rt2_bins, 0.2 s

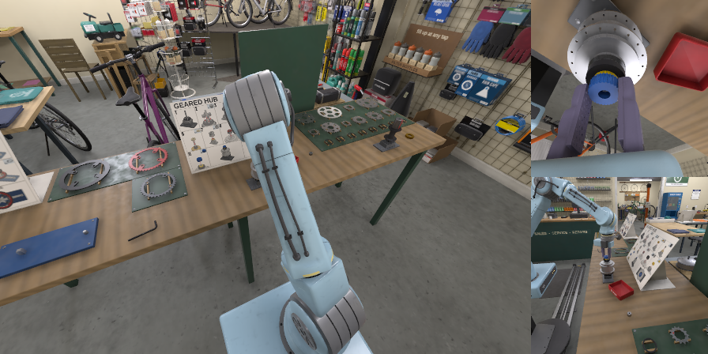R 591 -92 145, 0 0 -100, 83 -56 0, 26. Camera 15 151 641, 64 -29 -71, -41 -91 0

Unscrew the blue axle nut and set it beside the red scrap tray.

0 130 132 128 128 128 215 255
